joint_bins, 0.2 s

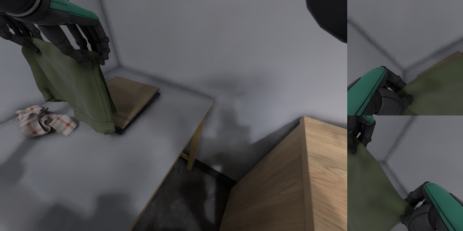R joints 143 -10 -93 76 77 -87 89, 526 197 252, 20 1 -98, 98 -4 20, 3, tips 11 42 122, 20 59 126, 4 61 126, -13 54 122, -28 53 109. L joints 87 66 -30 89 82 -82 -4, 616 386 255, 18 -6 -98, -93 33 -19, 0, tips 21 -44 122, 20 -62 126, 3 -56 124, -13 -51 122, -27 -54 109. Torso joints 111. Base. Head 0 27. Camera 229 0 379, 70 0 -71, 0 -100 0

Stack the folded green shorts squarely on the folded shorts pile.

121 131 127 132 119 129 130 0 128 128 128 128 128 128 128 128 128 128 128 128 128 128 128 123 126 126 127 125 135 128 0 128 128 128 128 128 128 128 128 128 128 128 128 128 128 128 129 128 128 128 128 128
